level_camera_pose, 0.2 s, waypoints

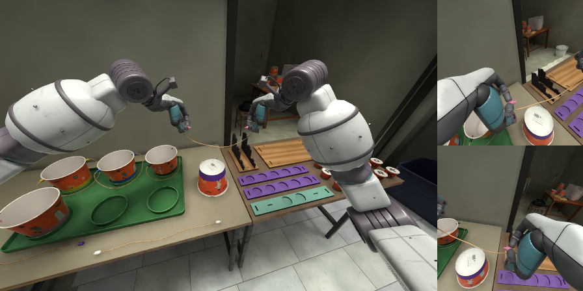R 124 280 519, -34 94 0, -1 0 100, 0, tips 24 44 133, 27 69 136, 9 56 78. L -129 282 518, 34 94 0, 0 0 -100, 0, tips 25 -45 133, 28 -69 135, 9 -56 79. Base. Head 0 35. Camera 1416, 0 57 82, 100 0 0
R531570380466594500499500600000t500500500i500500500m500500500 L468571379534594500500500400000t500500500i500500500m500500500 B500500500 E500500

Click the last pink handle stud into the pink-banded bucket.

Rt500508497i501491495 L468570379t501492496i501508496
